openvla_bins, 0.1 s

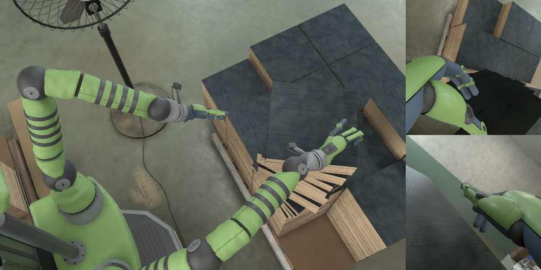R 472 51 1430, 60 15 79, 64 -68 -36, 0, tips 73 112 91, 22 80 122, 5 83 130. L 67 -72 1501, 98 10 14, 14 -2 -99, 72, tips 15 3 145, 23 -84 144, 6 -85 144. Camera 2505, -8 -40 -91

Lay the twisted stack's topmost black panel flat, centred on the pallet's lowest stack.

129 128 130 128 128 128 0 128 128 128 128 128 128 128 128 128 128 128 128 128 128 128 156 128 128 128 128 128 128 128 128 128
